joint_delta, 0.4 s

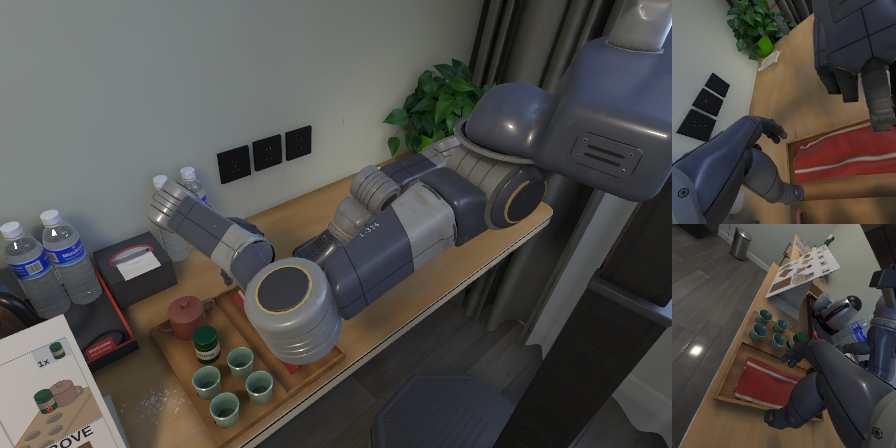R joints -30 56 -66 71 36 -62 23, 305 312 883, 1 2 -100, 32 95 2, 75, tips 15 2 124, 24 92 125, 6 92 125, -10 41 66, -21 39 59. L joints 71 73 -90 70 111 -79 -84, 463 359 888, 0 -1 -100, -21 98 -1, 75, tips 15 -2 124, 24 -92 125, 6 -92 125, -10 -40 66, -21 -39 59. Torso joints 586. Base. Camera -76 690 1472, 53 -59 -61, -72 -69 4

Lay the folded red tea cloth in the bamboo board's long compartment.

R652467480662479408531499i500500500r500500500l500500500 L601530511574514497559499t500500500i500500500m500500500r500500500l501500500 T499 B500500500
